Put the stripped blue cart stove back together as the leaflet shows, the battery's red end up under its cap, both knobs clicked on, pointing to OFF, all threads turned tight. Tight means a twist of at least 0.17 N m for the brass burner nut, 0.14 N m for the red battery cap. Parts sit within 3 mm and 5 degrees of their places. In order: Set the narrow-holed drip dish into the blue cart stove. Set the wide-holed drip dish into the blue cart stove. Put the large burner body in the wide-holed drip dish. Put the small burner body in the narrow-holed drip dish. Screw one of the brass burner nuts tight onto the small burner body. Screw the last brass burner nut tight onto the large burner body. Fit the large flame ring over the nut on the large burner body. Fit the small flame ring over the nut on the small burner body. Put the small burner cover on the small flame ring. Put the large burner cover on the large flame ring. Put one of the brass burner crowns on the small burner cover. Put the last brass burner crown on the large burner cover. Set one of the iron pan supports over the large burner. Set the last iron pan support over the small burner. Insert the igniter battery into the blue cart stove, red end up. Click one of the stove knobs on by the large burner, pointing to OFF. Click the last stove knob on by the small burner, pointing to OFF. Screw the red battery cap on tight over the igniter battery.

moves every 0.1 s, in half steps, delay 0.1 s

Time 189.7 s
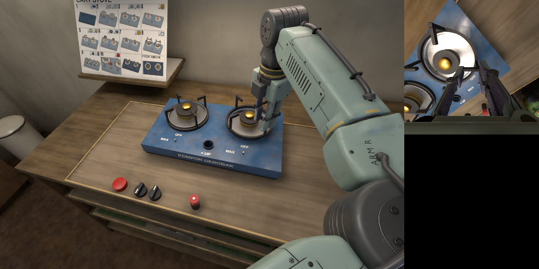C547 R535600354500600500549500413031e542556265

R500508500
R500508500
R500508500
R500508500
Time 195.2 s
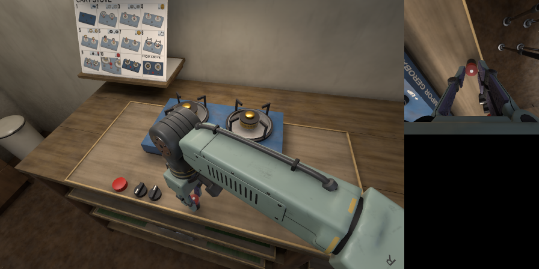C547 R484620305500600500441500419025e548551242

hold
hold
hold
R500498500
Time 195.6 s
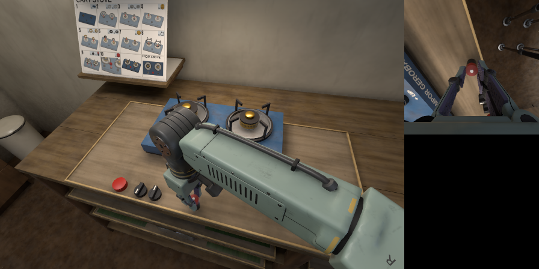C547 R484620305500600500441500419024e548551242

R500490500
R501476502500502500500
R505458515500514500500
R509444535500526500500
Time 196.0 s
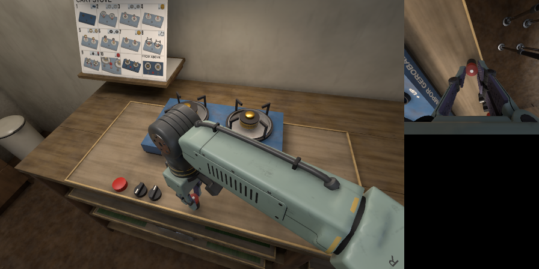C547 R484618305500600500441500419024e548551242

R514446559500532500500e484464530
R518452578500534500500e480466544
R521460590500536500500e485494559
R522466594502536499500e488514564
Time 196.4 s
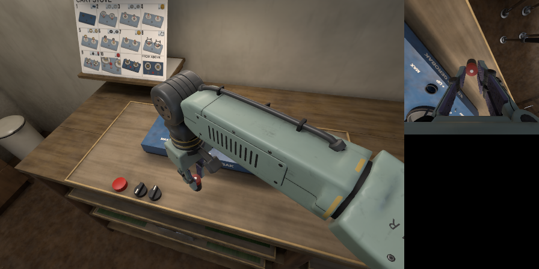C547 R487607316500600499426499433024e545544247

R522470592502536499500
R524472591501536498500
R522478585501534498500
R520486578502534499500
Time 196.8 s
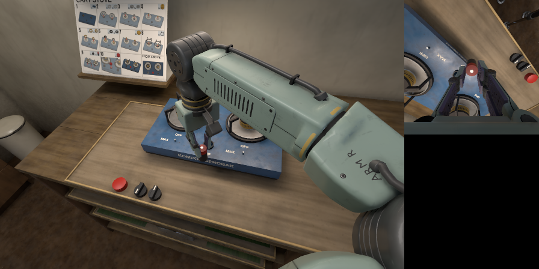C547 R492600335500600499411499455024e541545260

R514500552502528499500
R507508531502522499500e489494518
R504508511502512499500
hold
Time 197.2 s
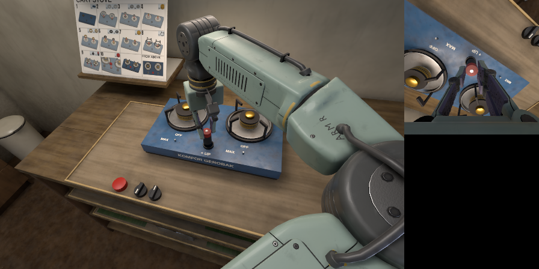C547 R494600347500600499403500474024e538544268

hold
hold
R500510500
R500520500
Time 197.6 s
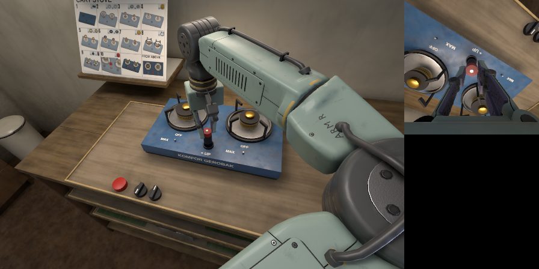C547 R495600348500600500403500476024e538544268

R500528500
R500530500
R500532500
R500532500
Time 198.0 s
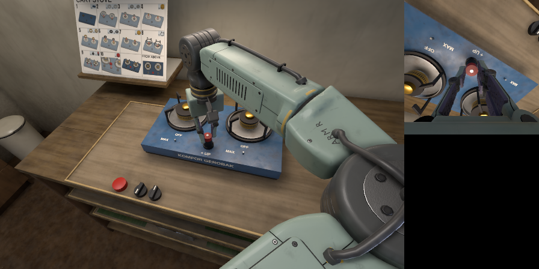C547 R495606348500600500403500476024e538547269

R500532500
R499528498e501506502
R499522498
R500516500
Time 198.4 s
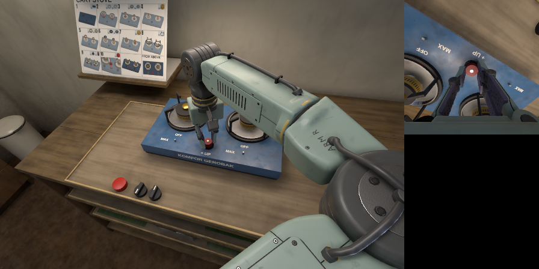C547 R495612348500600500403500476024e539550269

hold
hold
R500502500500500500512
hold
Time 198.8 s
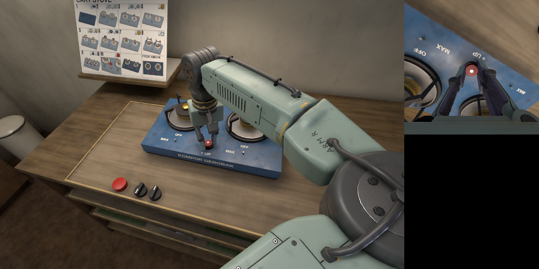C547 R495613348500600500403500476024e539550269

hold
hold
hold
hold
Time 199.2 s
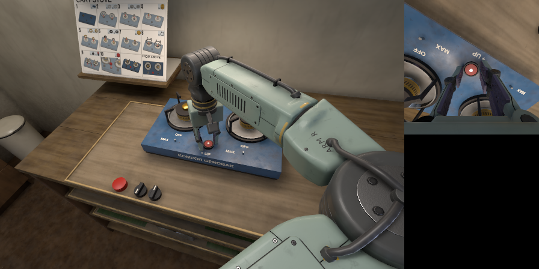C547 R495614348500600500403500475036e539550269

R500498500500500500490
R500488500
R495478497
R477472486500504500500
R454476474500510500500
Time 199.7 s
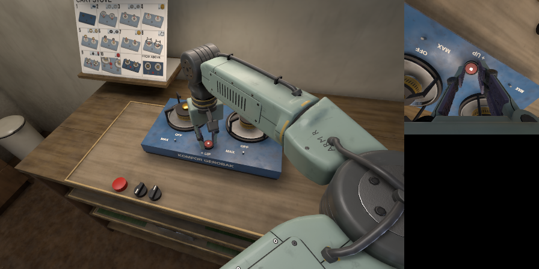C547 R494611347500600500403500475026e539549269

R429488461500518500500e492476500
R416504452500524500500e487474506
R411514448498528501500e490498516
R408518447498534501500e493518525
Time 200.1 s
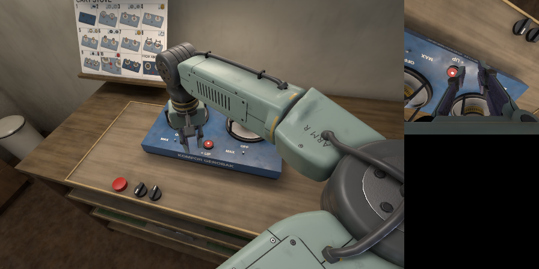C547 R481609340500600500401500487026e537545269

R408518447498536501500e488510529
R408518447501536502500e480492529
R409518448501534502500e473490535
R411520450499532502500e473518548
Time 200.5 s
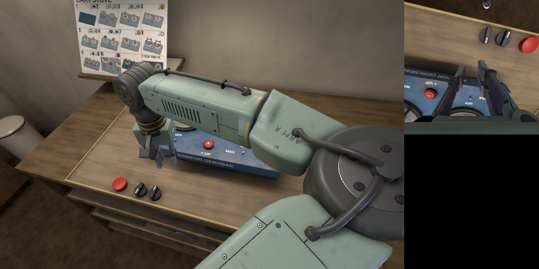C547 R463613329501600500401501512026e534545274

R418524452498526501500e473524550
R429526459498520501500e472512544
R454524472500512500500
R474522485501506502500
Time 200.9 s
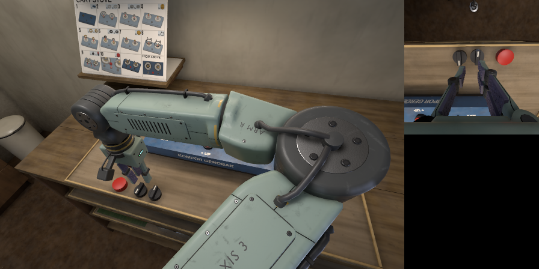C547 R446617319501600500405501530026e528547284

R490514495
hold
hold
hold
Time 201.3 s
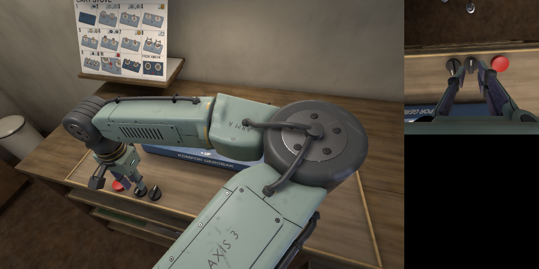C547 R442620317500600500405500533026e527548286

R502514499500500500497
R502528499
R500534500
R500532500
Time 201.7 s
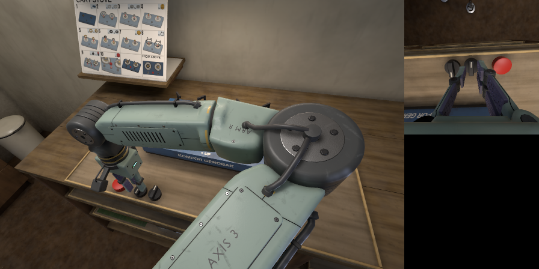C547 R443624317500600500405500533023e527549287

R500520500
hold
R500500500
R500500500500500500477
hold
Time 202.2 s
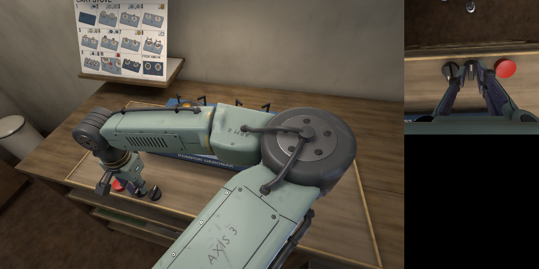C547 R443627317500600500405500533023e527552287

hold
hold
hold
hold
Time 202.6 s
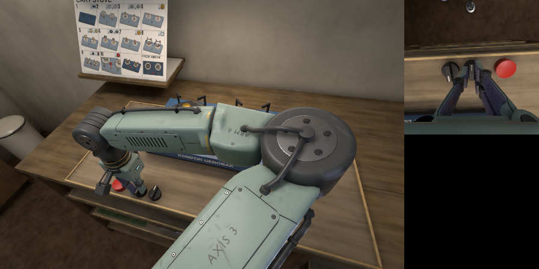C547 R443627317500600500405500533012e527552288

R500498500
R500488500
R500476500500498500500
R500472500500492500500
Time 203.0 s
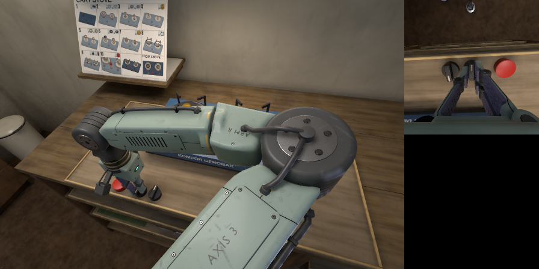C547 R443626317500600500405500533011e527551287

R502474501500484500500
R503478503500474500500e501492496
R504480507500466500500e499498498
R507482510500462500500e501502498
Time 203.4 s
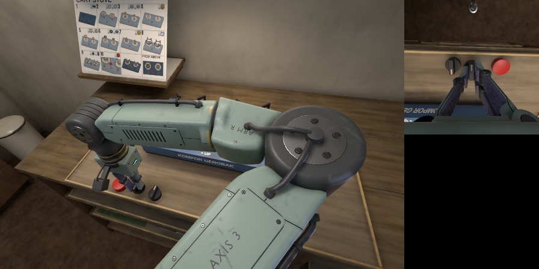C547 R443621317500600500402500522011e527550286

R507484510500462500500e503504497
R508486512500462500500
R508488512499460498500
R510490514500460500500
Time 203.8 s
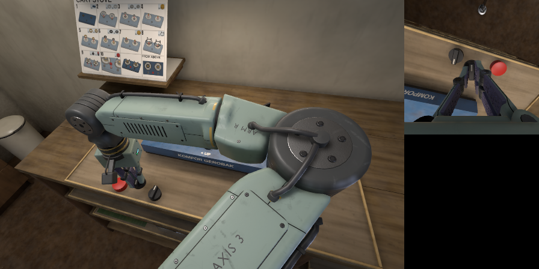C547 R444618319500600500400500495011e528551286

R510490514500460500500
R511490515500462500500
R509490516499462498500
R509490516500462500500e502504499
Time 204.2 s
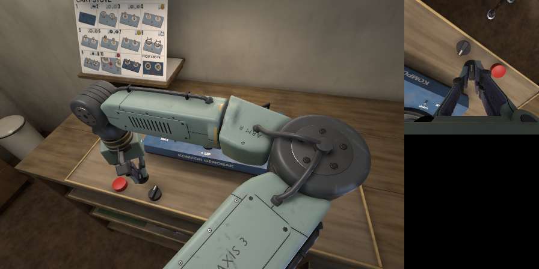C547 R446615322500600500406500467011e529553286

R511492515500462500500e503500497
R513492515500462500500
R511492515500460500500
R509492516502462499500
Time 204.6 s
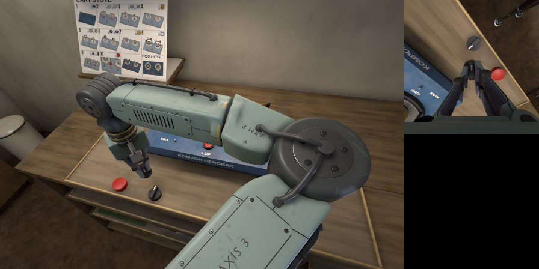C547 R449614326500600500419500442011e530554285

R511494515502462499500
R511494515500460500500
R512494517500462500500
R512494517500462500500
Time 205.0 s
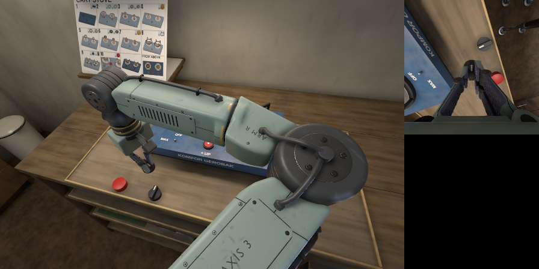C547 R451612329500600500438500422011e530557286

R511494515502462499500e500502500
R511494515500460500500
R511494515499462498500
R511494515500462500500
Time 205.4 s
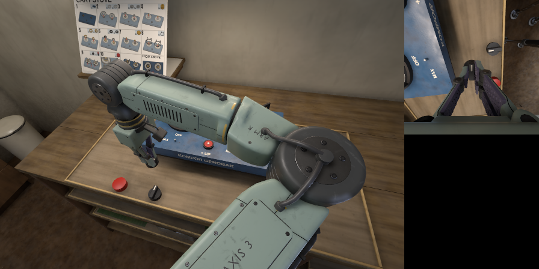C547 R453611332500600500462500408011e530558286

R511494515500462500500
R512494517500462500500
R510494518502462499500e499504502
R512494517502462499500
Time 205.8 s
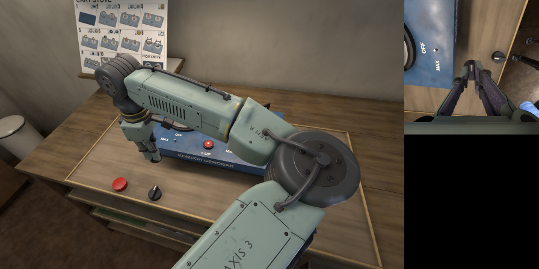C547 R456609336500600500489500401011e530561286

R511494515500462500500
R511494515500462500500
R511494515500460500500e500500500
R511494515500460500500
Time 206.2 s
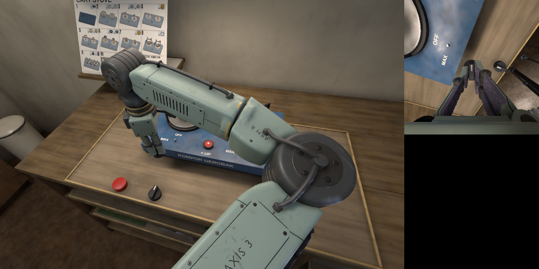C547 R458608339500600500516500401011e530562287

R512494517500460500500
R512496517500462500500
R512496517502462499500e497498503
R511494515502462499500e499476496
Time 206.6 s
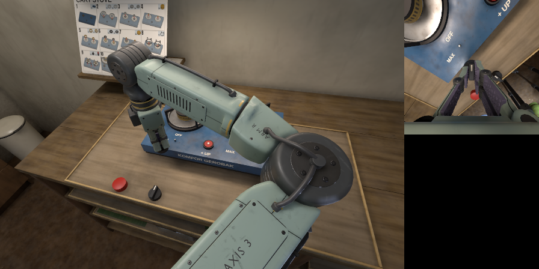C547 R460607343500600500544500410011e530563287

R511494515502462499500e498468494
R512494517500462500500e498484499
R512496517500462500500e497498503
R512496517500460500500
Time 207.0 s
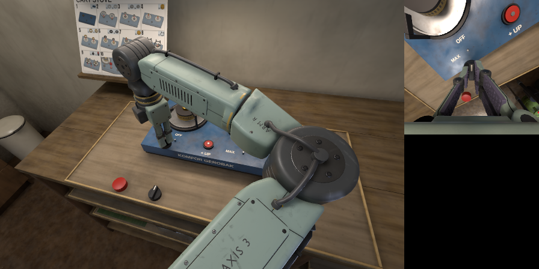C547 R462606346500600500566500425011e529559287

R513496515500460500500
R511498515500462500500
R512498517500462500500
R512500517500462500500
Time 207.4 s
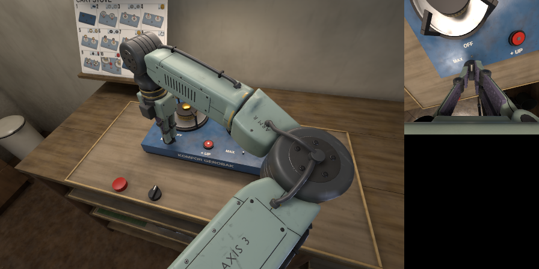C547 R465605349500600500585500447011e529561288

R511502515502462499500e495502506
R509508514502472499500
R507510510502484499500
R504508505500492500500
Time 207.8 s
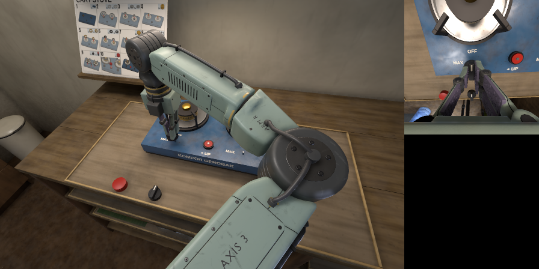C547 R467606353500600500595500469011e529562289

hold
hold
hold
R502510499
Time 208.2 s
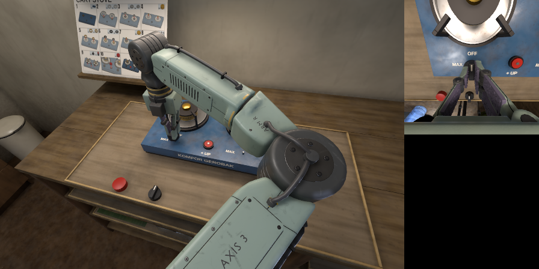C547 R467607353500600500596500473011e529563289

R501520498
R499522498
R500516500
R500514500
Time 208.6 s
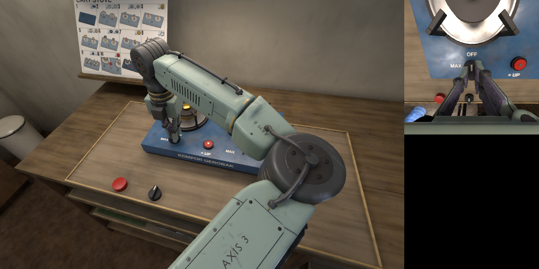C547 R468610353500600500596500473011e529564289

R500516500
R500518500
R498514501
R498520501
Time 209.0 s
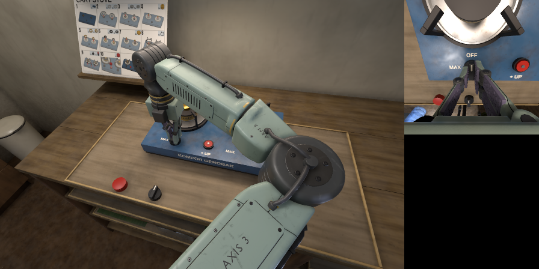C547 R468612353500600501596500473011e529566288

R500524500
hold
R498522501
R498516501
R498508501e501496498
